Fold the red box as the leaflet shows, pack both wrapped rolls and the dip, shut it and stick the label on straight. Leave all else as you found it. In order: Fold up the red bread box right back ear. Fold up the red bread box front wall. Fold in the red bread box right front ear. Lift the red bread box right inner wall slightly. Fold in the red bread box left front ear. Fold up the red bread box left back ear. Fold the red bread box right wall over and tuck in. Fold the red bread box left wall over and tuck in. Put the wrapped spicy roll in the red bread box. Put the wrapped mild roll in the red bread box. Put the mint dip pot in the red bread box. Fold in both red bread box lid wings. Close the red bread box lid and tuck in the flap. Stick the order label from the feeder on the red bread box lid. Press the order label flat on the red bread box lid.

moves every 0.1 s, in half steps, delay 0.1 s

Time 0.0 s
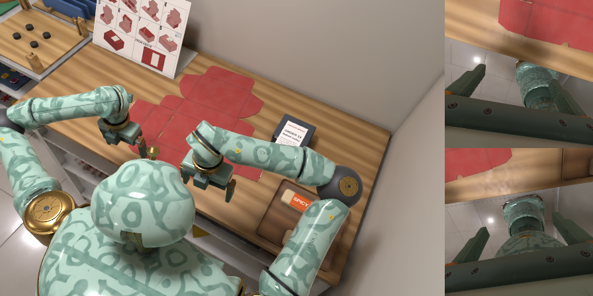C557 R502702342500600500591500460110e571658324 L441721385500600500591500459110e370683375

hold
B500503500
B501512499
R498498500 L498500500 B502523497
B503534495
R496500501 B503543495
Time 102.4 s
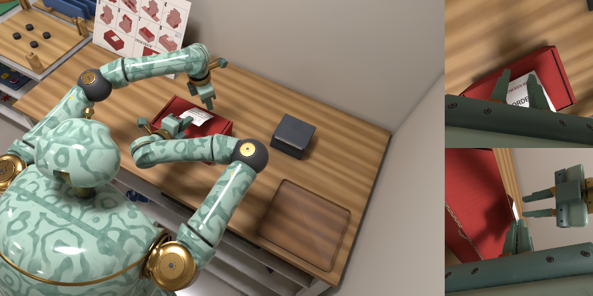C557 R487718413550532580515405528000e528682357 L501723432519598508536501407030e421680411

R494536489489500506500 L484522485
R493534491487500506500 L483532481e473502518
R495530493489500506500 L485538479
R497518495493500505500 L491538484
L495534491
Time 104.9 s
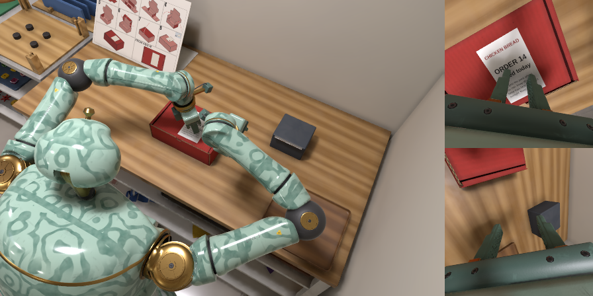C557 R525712391531582548540443572060e558685317 L489732413519598508536501407030e406677418

L497518495
L498504500500500500540
R500500500498500500500 L491474505
L485440516
L484422534
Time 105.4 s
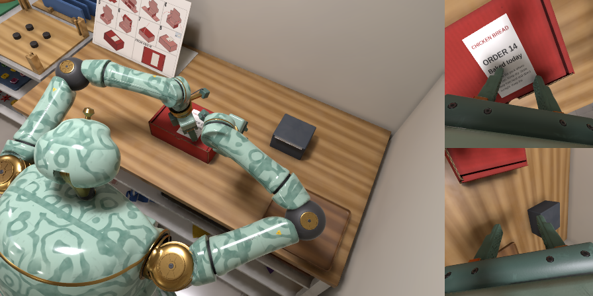C557 R525713391532582547540443572060e558685317 L488732411519598509536501407068e405676418

L486424548
L488430559
L490438557
L494460535
L496486510500500500500
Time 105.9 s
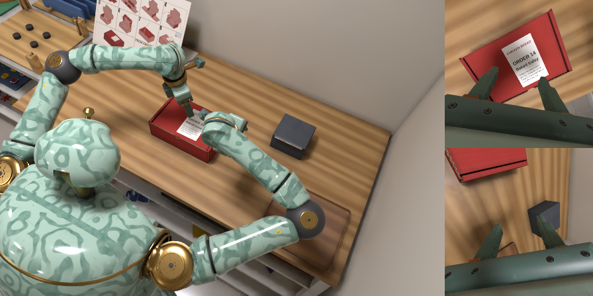C557 R525713391532582547540443572060e558685317 L484713424519598508536501407070e401670417

hold
hold
hold
L500498500
hold
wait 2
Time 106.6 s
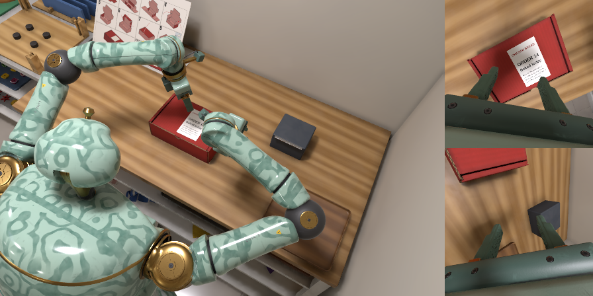C557 R525713391532582547540443572060e558685317 L484711426519598508536501407070e401669417

hold
hold
hold
hold
hold
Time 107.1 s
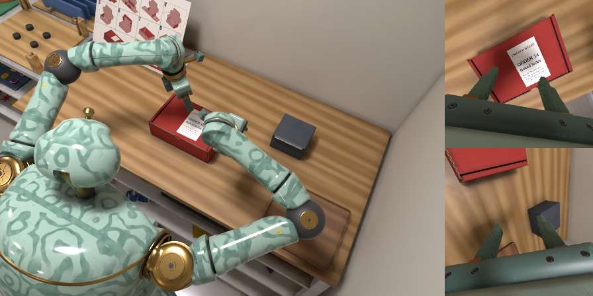C557 R525713391532582547540443572060e558685317 L484711426519598508536501407070e401669417

hold
hold
hold
hold
hold
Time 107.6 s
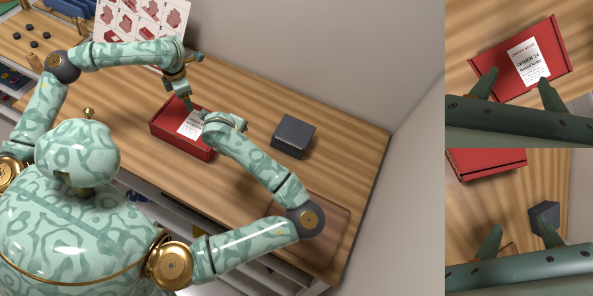C557 R525713391532582547540443572060e558685317 L484711426519598508536501407070e401669417

done
